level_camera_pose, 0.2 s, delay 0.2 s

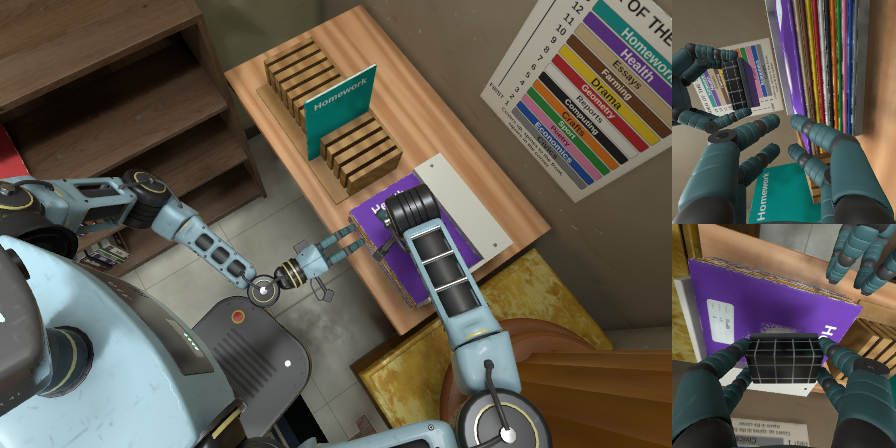R 170 769 244, 17 97 20, -75 0 66, 67, tips 18 -41 132, 19 42 132, -19 42 132, -19 -41 132. L 63 833 239, 83 6 55, -16 98 13, 10, tips 18 14 131, 19 -12 130, -19 -12 130, -19 12 130. Base. Camera 1724, 3 95 31, 100 -3 0
R543692311517597520425500566067t500500500i500500500m500500500r500500500 L516708310583506555484598513010t500500500i500500500m500500500r500500500 B500500500

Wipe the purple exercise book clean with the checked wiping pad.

R537710314517596520425500566052t501518498i499468495m501468494r501531494 L502709330583503556469586541013t500501500i500498500m500498501r500502501
